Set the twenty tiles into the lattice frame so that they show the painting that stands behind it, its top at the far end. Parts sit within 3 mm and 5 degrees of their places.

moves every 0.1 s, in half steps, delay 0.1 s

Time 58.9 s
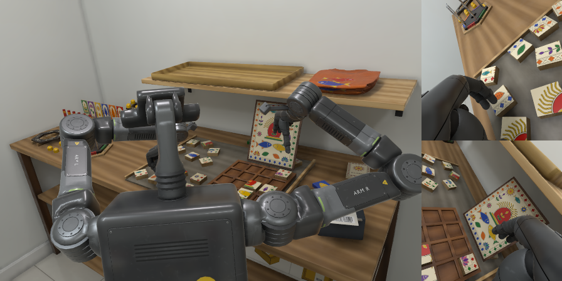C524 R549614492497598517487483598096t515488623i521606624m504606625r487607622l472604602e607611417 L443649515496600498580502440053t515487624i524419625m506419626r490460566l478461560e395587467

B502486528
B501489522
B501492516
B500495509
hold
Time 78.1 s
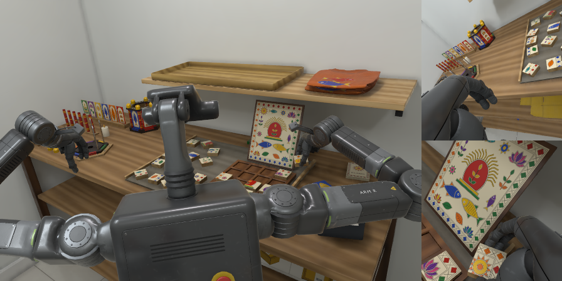C524 R569645514476595521519484597044t516516624i524574626m506575625r490543556l478542551e614621413 L387614477501598518496518402054t515488624i524419625m506419625r490460566l479461559e341610393

R374508538510500513500
R378512555506490515500e478472602
R379512563504486518500e466470606
R382508567502484514500e458468607
R387506574493476509500 Le502496498
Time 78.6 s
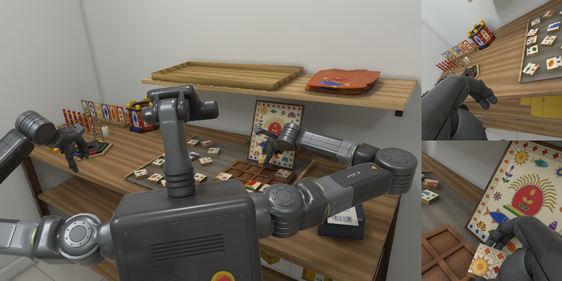C524 R538648525465590526518480596044t516516624i524574626m506575625r490543556l478542551e610616433 L387614478501598518496518402054t515488624i524419625m506419625r490460566l479461559e341610393

R393502585486468502500
R398498595481462497500
R402502596479458493500
R410512591481460491500
R431524570485468492500
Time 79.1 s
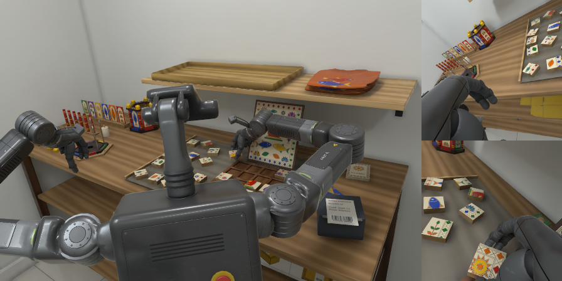C524 R511650547462593501489495599044t516516624i524574626m506575625r490543556l478542551e590608462 L386614477501598518496518402054t515488624i524419625m506419625r490460566l479461559e341609392

R464536535
R493538509498494500500
R504530499
R504520499t500512498
R502512500
